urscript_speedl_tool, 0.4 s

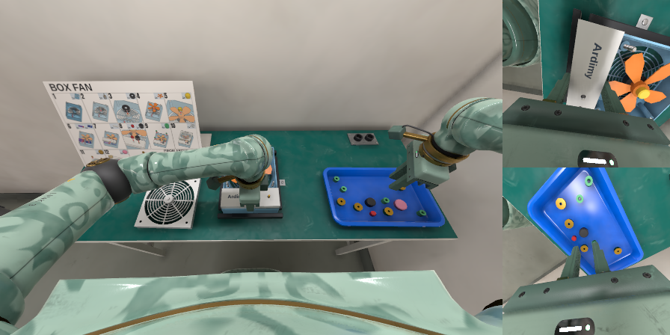R 384 423 222, 0 100 0, 41 0 91, 23. L -3 493 204, 1 100 0, 0 0 100, 56. Base. Camera 564, 0 85 53, 100 0 0

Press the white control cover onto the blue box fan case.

speedl(in_tool([-0.001, -0.001, 0.000, 0.00, 0.00, 0.00]), a=5) # right
rq_move(201) # right
speedl(in_tool([0.002, 0.001, 0.034, 0.00, 0.00, 0.00]), a=5) # left
rq_move(148) # left
set_base([0.000, 0.000, 0.000])
